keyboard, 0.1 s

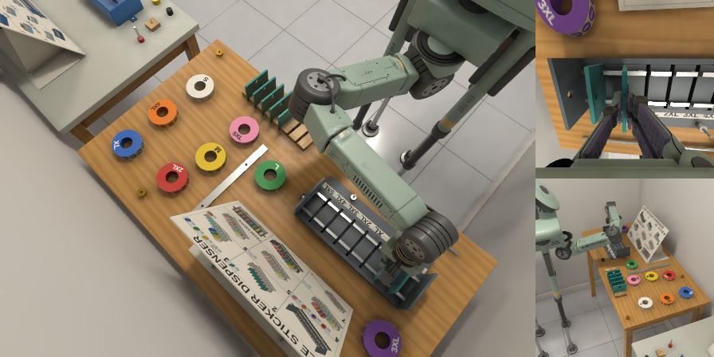R 273 825 76, 3 100 -8, -71 8 70, 5. Base. Camera 904, -3 94 34, 100 3 0

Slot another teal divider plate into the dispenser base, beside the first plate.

> d1 f2 s1 i1 x5
